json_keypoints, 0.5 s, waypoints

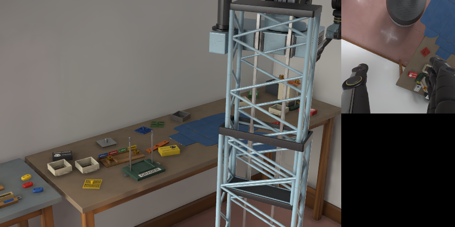R 605 -94 407, 0 0 -100, 0 100 0, 152, tips 0 -92 176, 30 90 178, 0 90 178, -30 90 178. Base. Camera -1802 -536 1078, 81 45 -38, 49 -87 0
{"arm": {"points": [605.1, -94.0, 526.8, 605.0, -180.2, 406.8, 605.0, -7.9, 406.8], "thumb": [0.0, -92.4, 176.0], "index": [30.3, 90.1, 178.2], "middle": [0.0, 90.1, 178.2], "ring": [-30.3, 90.1, 178.2]}, "base": [0.0, 0.0, 0.000]}

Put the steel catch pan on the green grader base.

{"arm": {"points": [604.9, -94.1, 526.9, 604.9, -180.3, 406.9, 604.8, -8.0, 406.9]}, "base": [0.1, 0.0, 0.297]}
